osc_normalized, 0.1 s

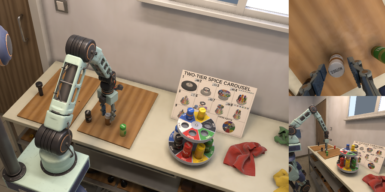R 477 -22 84, 0 0 -100, -30 -95 0, 53. Base. Camera -556 -506 1302, 70 19 -68, 32 -94 6

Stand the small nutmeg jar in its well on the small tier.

[0.000, 0.000, 0.000, 0.000, 0.000, 0.000, 0.64, 0.000, 0.000, 0.000]
